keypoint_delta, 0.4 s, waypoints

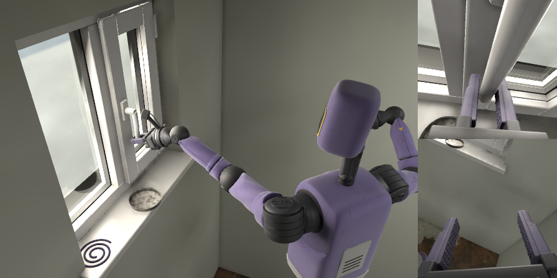R 458 606 1034, -95 30 12, 0 -37 93, 68. L -252 625 985, -87 31 37, 37 -7 93, 18. Camera 2233, 0 54 84, 100 1 0

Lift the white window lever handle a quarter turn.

R502501503500500500500501500 L510494522502492502515499536
